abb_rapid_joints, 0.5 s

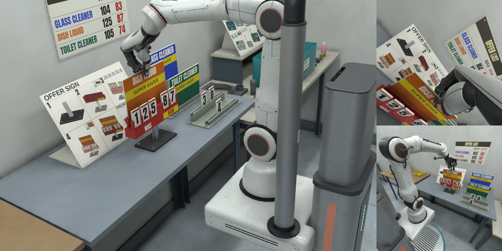R joints 3 -10 109 -35 45 -8, 601 -93 1136, 8 -36 -93, 100 -1 9, 0, tips 21 56 177, 33 76 178, 8 77 178, -14 61 79, -31 59 72. Torso joints 452. Base. Camera -358 980 1626, 52 -72 -46, -83 -55 -7
MoveAbsJ [3.1,-10.5,109.0,-35.5,45.4,-7.9], vmax, fine, tool0;
g_MoveTo 0.0;
Set_thumb [20.5,56.3,176.5];
Set_index [33.4,75.5,178.4];
Set_middle [8.1,76.9,177.5];
Set_ring [-14.1,61.4,79.4];
Set_little [-31.3,59.0,72.0];
Set_torso [451.7];
Set_base [0.0,0.0,0.0];

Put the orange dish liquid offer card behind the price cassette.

MoveAbsJ [2.9,-9.9,109.9,-36.2,44.2,-6.2], vmax, fine, tool0;
Set_thumb [22.7,73.3,170.6];
Set_index [31.9,66.8,175.1];
Set_middle [7.7,69.0,173.6];
Set_ring [-14.2,61.7,79.3];
Set_little [-30.8,59.0,71.9];
Set_base [-0.1,0.0,0.0];
